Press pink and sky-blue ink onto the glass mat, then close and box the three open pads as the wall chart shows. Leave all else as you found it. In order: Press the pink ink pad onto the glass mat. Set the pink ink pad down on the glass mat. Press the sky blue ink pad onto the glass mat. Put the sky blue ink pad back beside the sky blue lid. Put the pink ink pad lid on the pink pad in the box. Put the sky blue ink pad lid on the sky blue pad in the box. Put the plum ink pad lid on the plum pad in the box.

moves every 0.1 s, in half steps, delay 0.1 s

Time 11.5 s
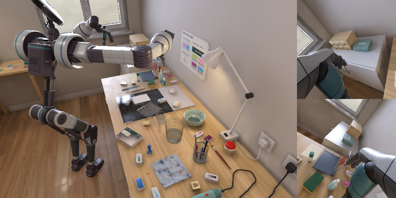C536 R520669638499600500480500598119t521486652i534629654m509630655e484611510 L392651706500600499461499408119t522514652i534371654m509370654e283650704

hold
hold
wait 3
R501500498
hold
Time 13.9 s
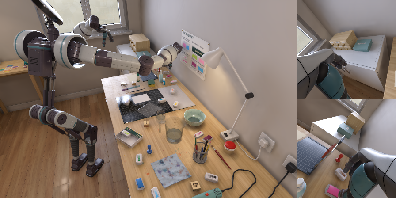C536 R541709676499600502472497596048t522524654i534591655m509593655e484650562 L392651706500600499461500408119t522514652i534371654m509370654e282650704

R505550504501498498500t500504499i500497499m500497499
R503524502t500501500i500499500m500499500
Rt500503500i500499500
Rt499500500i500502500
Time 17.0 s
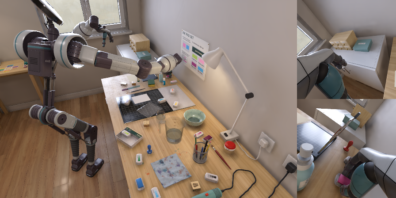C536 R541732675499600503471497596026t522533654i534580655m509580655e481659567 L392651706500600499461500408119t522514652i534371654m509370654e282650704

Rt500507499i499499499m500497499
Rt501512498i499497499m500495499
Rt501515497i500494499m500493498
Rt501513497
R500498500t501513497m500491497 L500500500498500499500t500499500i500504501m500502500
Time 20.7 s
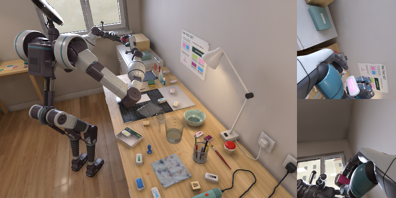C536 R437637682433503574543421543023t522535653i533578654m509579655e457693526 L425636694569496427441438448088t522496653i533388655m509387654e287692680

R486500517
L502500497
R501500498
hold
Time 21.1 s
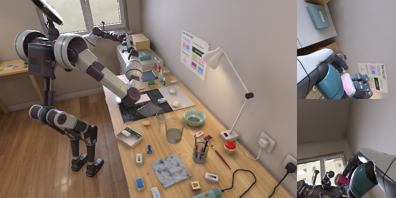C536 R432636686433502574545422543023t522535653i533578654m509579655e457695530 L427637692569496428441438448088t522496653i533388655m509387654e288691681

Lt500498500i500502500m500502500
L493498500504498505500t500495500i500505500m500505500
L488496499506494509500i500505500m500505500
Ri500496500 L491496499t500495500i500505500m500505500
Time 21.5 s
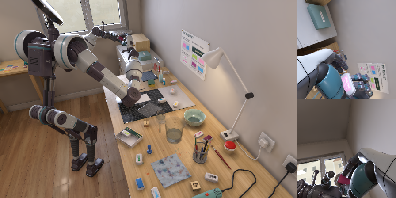C536 R432636686433502574545422543023t522535653i533578654m509579655e456695530 L426637691569498428443438447084t522494653i533390655m509389654e287691681

Lt499495500i500505500m500505500
Li500505500m500505500
Lt500496500i500505500m500505500
Lt500496500i500505500m500505500
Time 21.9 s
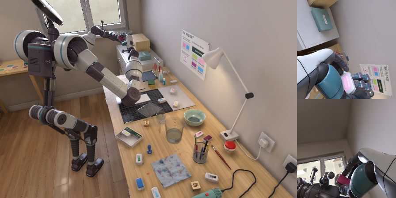C536 R432636686433502574545422543023t522535653i534578655m509579655e456695530 L425636691571500430445437444071t521488653i533397655m509396654e286690682

Lt500496500i500505500m500505500
Lt500496500i500505500m500505500
Lt500501500i501500500m500505500
Lt500497500i500501500m500501500
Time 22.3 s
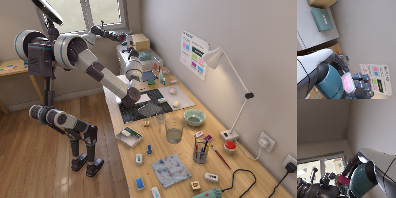C536 R432636686433502574545422543023t522535653i534578655m509579655e456695530 L425636691571500429445437445063t521486653i534402655m509403655e286690682

Lt501487499i499506500m500505499
Lt501478498i499510499m500509498
Lt501476496i499512498m500511497
Lt501475496i499514498m500513497
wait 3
L501500498
L501500496
hold
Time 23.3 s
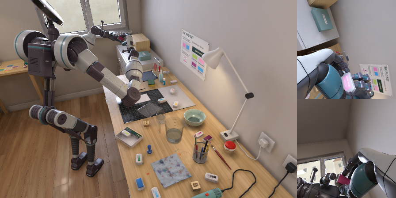C536 R432636686433502574545422543023t522535653i534578655m509579655e456695530 L425636691571500429445437445059t521482653i534404655m509403654e286690682

hold
hold
B499499497
B499496491
L502500497 B498493482
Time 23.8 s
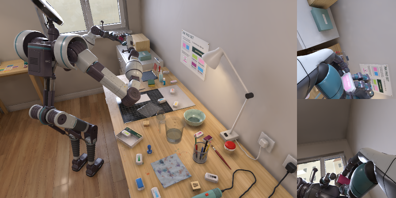C536 R432636685433502574545422543023t522535653i534578655m509579655e457695529 L425636691571500429445437445059t521482653i534404655m509403654e286690682

B496490473
B494486464
B493483456
R501500498502500501500 B492480448
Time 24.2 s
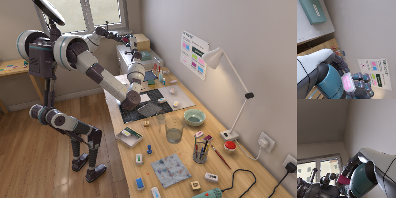C536 R445636673439502579548422539023t522535653i534578655m509579655e457695516 L439636679565500424441437449059t521482653i534404655m509403654e299690681

R500500500 B491478440
B490475434
B489473429
B488472425
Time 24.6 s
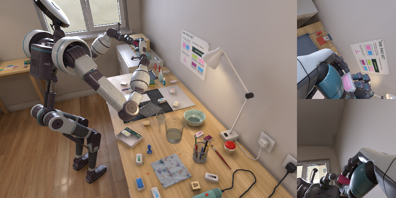C536 R471636642453501588554422530023t522535653i534578655m509579655e455696485 L466636649551500414433437460059t521482653i534404655m509403654e329690674

B487471422
B486470420
B486469419
B486470418
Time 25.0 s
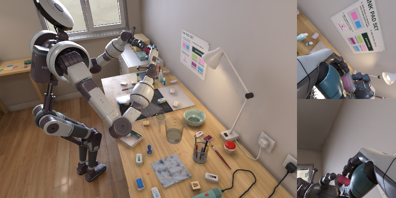C536 R496636593475501597560422516023t522535653i534578655m509579655e444696444 L493636601529500404426437477059t521482653i534404655m509403654e365690658

B487470419
B488471422
B488472426
B488474430
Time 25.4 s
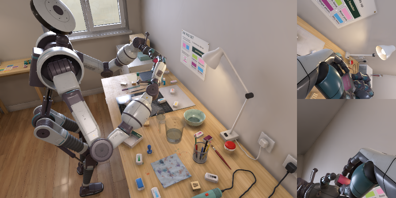C536 R509636537499501600562422501023t522535653i534578655m509579655e423696405 L508636545506500400422437495059t521482653i534404655m509403654e398690632

B490476435
B491478441
B492480448
B493483456
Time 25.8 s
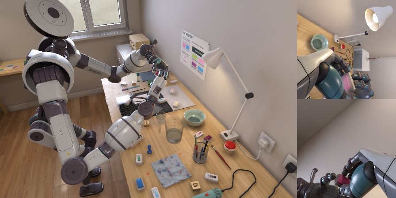C536 R510636490519501598561422489023t522535653i534578655m509579655e399696378 L510636499486501401423437511059t521482653i534404655m509403654e419690606

B495487465
B496490473
B498494482
B499497492
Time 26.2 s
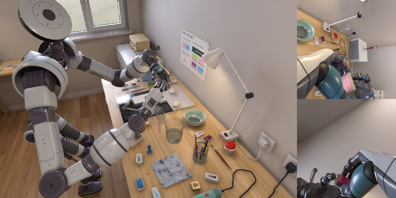C536 R506636464530501595559422482023t522535653i534578655m509579655e384696366 L507636473475501403425437519059t521482653i534404655m509403654e429690589

Ri499496498m499490495
hold
hold
hold
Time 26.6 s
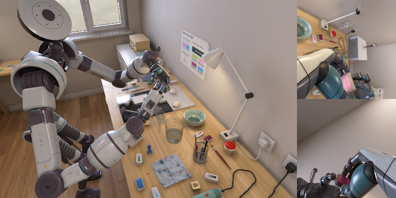C536 R505636462531501595559422482023t522535653i534578654m509579655e382696364 L507636470474500404425437520059t522482653i534404655m509403654e430690587

hold
R500500500t501508498i500498499m500494497 L500500500
Rt500501500i500499500m500499500 L500500503
Rt500499500i500501500m500501500
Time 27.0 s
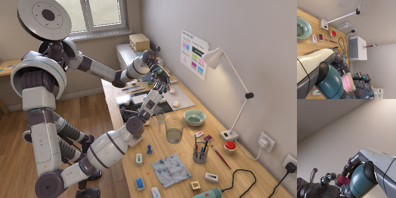C536 R505636461531501595559422482023t522535653i534578654m509579654e382696364 L507636470473501404425437520059t522482653i534404655m509403654e430690587

L501500506
Rt500499500i500501500m500502500 L506500519
Rt500499500i500501500 L511502535503500500500
Rt500496500i500505500m500505500 L521516557510500497500
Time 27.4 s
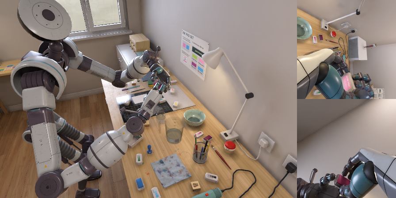C536 R505636461531501595559422482026t522533654i534580654m509581654e382696364 L507636472473501404425437520059t521482653i534404655m509403654e430689588

Rt500493500i500508500m500507500 L530530571517500493500
Rt500491500i500511500m500510500 L534544579527502490500
Rt500492500i500510500m500509500 L536550580533502489500
L539554580534502487500
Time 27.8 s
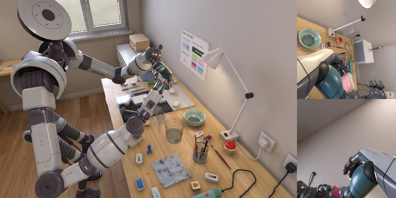C536 R505636462531501595559422482040t522527654i534588654m509588655e382696364 L512643486473514405422438513059t521482653i534404655m509403654e429685598

L539556580535502489500
L537556578535502489500
L537554578535502486500
L537556578537502487500
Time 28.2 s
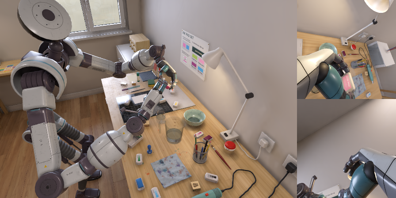C536 R505636462531501595559422481051t522522654i534594654m509594655e382696364 L520656504474539412417444499059t521482653i534404655m509403654e429678608

L535554577535502489500
L535556577535500489500
L535556577534502487500
L537556578535502486500
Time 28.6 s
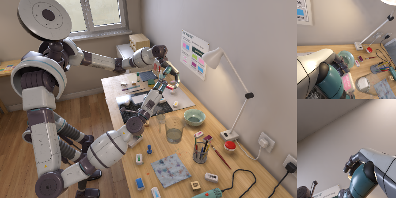C536 R505636462531501595559422481051t522522654i534594654m509594655e382696364 L528669522477563426413453487059t521482653i534404655m509403654e428671615

L537556576537502487500
L537556576535500489500e497476525
L535558575534500487500e495480524
L534560576535502486500
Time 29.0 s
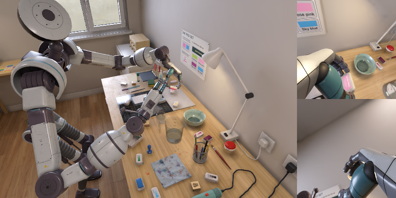C536 R505636462531501595559422481051t522522654i534594654m509594655e382696364 L535682540482581445409465478059t521482653i534404655m509403654e427667621

L535556575535502486500
L537558576535502486500
L536560573535502486500
L536562573534500487500
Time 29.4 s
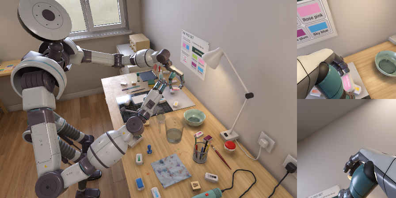C536 R505636462531501595559422481051t522522654i534594654m509594655e382696364 L543696558489594468406480472059t521482653i534404655m509403654e426665624

L535560572534500487500e495496506
L530564564531502488500e495500504
L526566553527502490500e493510500
L515572533517500493500e494520495
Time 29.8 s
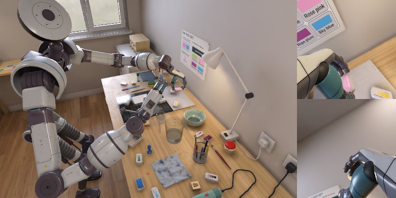C536 R505636462531501595559422481051t522522654i534594654m509594655e382696364 L550709574497600492405494470059t521482653i534404655m509403654e425664625

L508570513t503475496
L503552502502500497500
L501534498
L498516499
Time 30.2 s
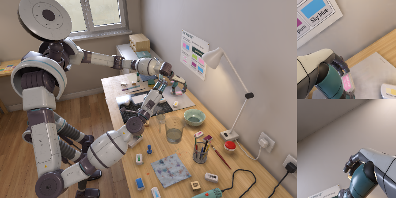C536 R505636462531501595559422482051t522522654i534594654m509594655e382696364 L553723580499600500405499470059t522482653i534404655m509403654e424668624

L498506499
hold
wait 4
R502500501 L500500503
hold
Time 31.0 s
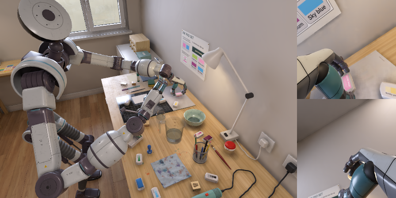C536 R505636462531501595559422481051t522522654i534594654m509594655e382696364 L553725580500600500405500470059t522482653i534404655m509403654e423669623

hold
hold
L500506500
L501512498
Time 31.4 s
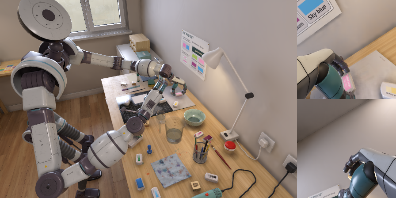C536 R505636462531501595559422481051t522522654i534594654m509594655e382696364 L553725580500600500405500470059t522482653i534404655m509403654e423669623

L500518497
L500518500
L500518500
L500516500
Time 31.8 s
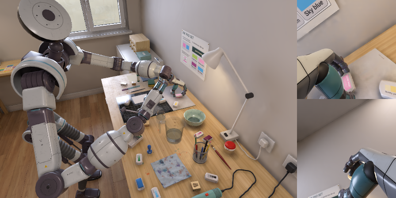C536 R505636462531501595559422481051t522522654i534594654m509594655e382696364 L553729580500600500405500470059t522482653i534404655m509403654e423671622

L498512499500500497500
L497508500501500496500
L496508502502500494500
L497508500502500494500
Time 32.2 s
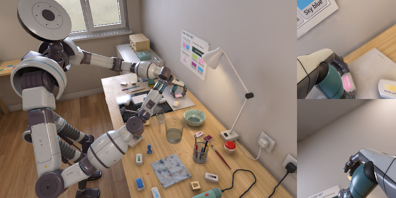C536 R505636462531501595559422481051t522522654i534594654m509594655e382696364 L553730580503600501405503470059t522483653i534404655m509403654e422672622

L497506500502500494500
L497506500502500494500
hold
hold
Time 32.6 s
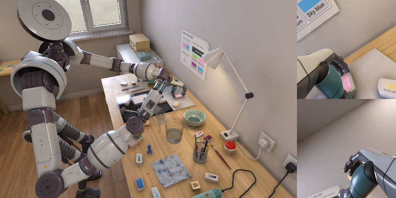C536 R505636462531501595559422481051t522522654i534594654m509594655e382696364 L552730580508600502405508470059t522482653i534404655m509403654e420673624

hold
L499494502t500475496
L497478500e501486508
L498450496497500500500e506476512
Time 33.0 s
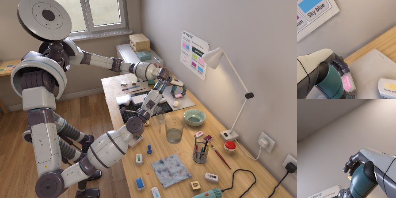C536 R505636462531501595559422481051t522522654i534594654m509594655e382696364 L552730580507600502405508470059t521482653i534404655m509403654e420673624

L494428488493500503500e508474513
L485420469485498507500e507476510
L478420452477498508500e507480507
L473422441470500511500
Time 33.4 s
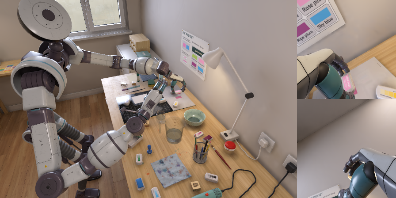C536 R505636462531501595559422481051t522522654i534594654m509594655e382696364 L550715575505600494405503469059t521482653i534404655m509403654e421668627

L470428436468500514500
L469432433465500514500
L469436431465498514500
L467442429465498514500
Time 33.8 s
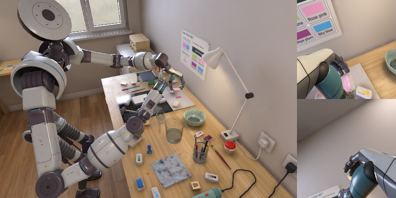C536 R505636462531501595559422481051t522522654i534594654m509594655e382696364 L544699560497596471406488469059t521482653i534404655m509403654e422666627

L467442429465500514500t503475496e507502490
L466442431465500514500
L467440429463500513500
L467444429463498513500
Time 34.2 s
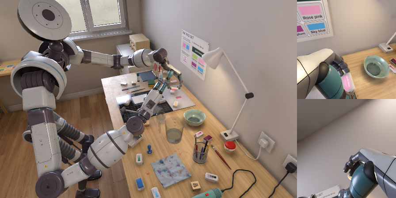C536 R505636462531501595559422481051t522522654i534594654m509594655e382696364 L536686544490585448408472474059t521482653i534404655m509403654e424667625

L467444429465498514500
L467444429465500514500
L468446428463500513500
L467446429463500513500e502522477
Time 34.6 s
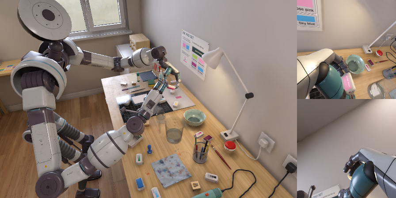C536 R505636462531501595559422481051t522522654i534594654m509594655e382696364 L529673527484567427411458482059t521482653i534404655m509403654e425671620

L465446428463500513500e503522475
L465446428465498514500
L465446428465498514500
L465446428463500513500
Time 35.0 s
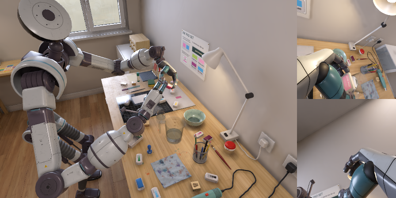C536 R505636462531501595559422482051t522522654i534594654m509594655e382696364 L522660511480544412416447493059t521482653i534404655m509403654e425676614

L465448428463500513500
L467448427463498513500
L465448425465498511500
L467448427466500513500
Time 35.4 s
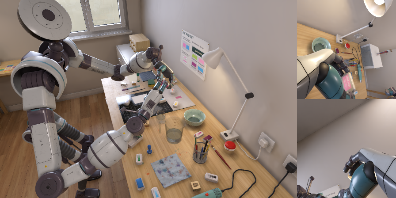C536 R505636462531501595559422482051t522522654i534594654m509594655e382696364 L515647495478517404421439507059t521482653i534404655m509403654e426684605

L467450427467500511500
L470462432474498509500
L476474438483500507500
L483484446489500505500
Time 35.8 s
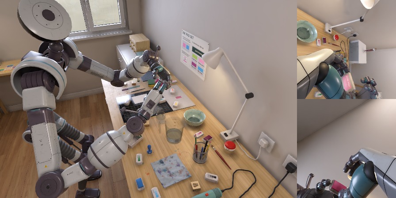C536 R505636462531501595559422481051t522522654i534594654m509594655e382696364 L509637479478495403425437520059t521482653i534404655m509403654e426691594

L486492451
L490498463
L495498476
L497498490
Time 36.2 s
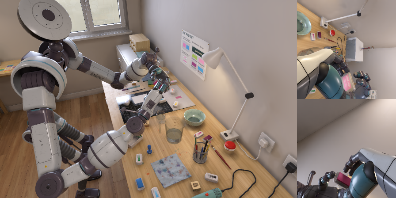C536 R505636462531501595559422481051t522522654i534594654m509594655e382696364 L506635470478492403426437522059t521482653i534404655m509403654e427693587

hold
hold
hold
R499496504t500504500i500499500m500498500
R498492506t500508500i500495500m500495500
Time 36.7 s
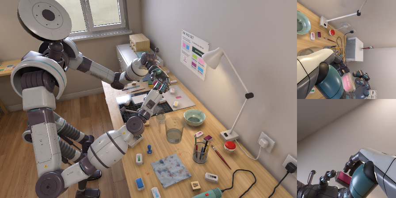C536 R505636462531501595559422481051t522522654i534594654m509594655e382696364 L506635469478492403426437522059t521482653i534404655m509403654e427693586

Rm500495500
Rt500505500i500496500m500495500
R500500500t500505500i500496500m500495500
Ri500496500m500495500
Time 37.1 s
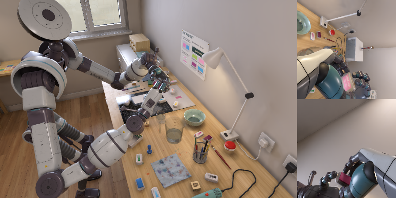C536 R505635463531501595559422482039t522530654i534589654m509589655e382696364 L506635469478492403426437522059t521482653i534404655m509403654e427693586

Rt500499500i500496500m500499500
Rt500501499i500501500m500499499
Rt500507499i500499500m500497499
Rt501513497i499497499m500495498
Rt501515497i499494499m500493498
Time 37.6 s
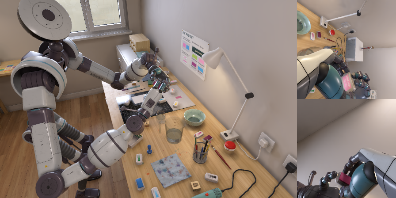C536 R505635463531501595559422481035t522531653i534587655m509586655e383696364 L506635469478492403426437522059t522483653i534404655m509403654e427693586

hold
Lt501481498i499510499m500509499
L502502501t500494500i500503500m500503500
R500500497 Lt500501500i500499500m500500499
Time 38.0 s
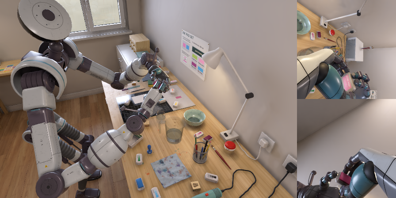C536 R505635463531501595559422481033t522533653i533586654m509586654e383696364 L506635469478492403426437522059t522483653i534404655m509403655e427693586

L500500503m500499500
L500500503i500499500m500499500
Lt500500499i500499500m500499500
R498500496i500495499m500493498 L500500503t500503500i500497500m500497500
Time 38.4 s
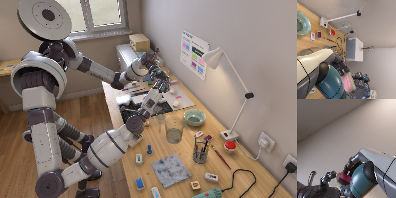C536 R505635462531501595559422482030t522535653i533585654m509585654e382696364 L506635469478492403426437522062t522485653i534402655m509402655e427693586

R494498484 L503502517t500506500i499492500m500493500
R487502473499500502500 L507502535t500508500i499490500m500491500
R474518484494502505500 L506502556t499508500i500491500m500490500
R463538508486504509500 L501502570i500495500
